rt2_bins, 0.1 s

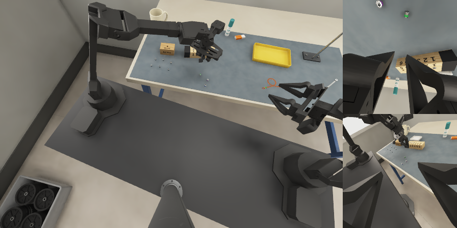R 219 -220 217, 41 83 -38, 88 -46 -6, 66. L 416 50 83, 36 -18 -92, 34 94 -5, 22. Camera -152 21 630, 37 14 -92, 36 -93 0

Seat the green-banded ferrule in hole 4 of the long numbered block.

0 128 128 128 128 128 128 0 126 128 127 139 122 105 172
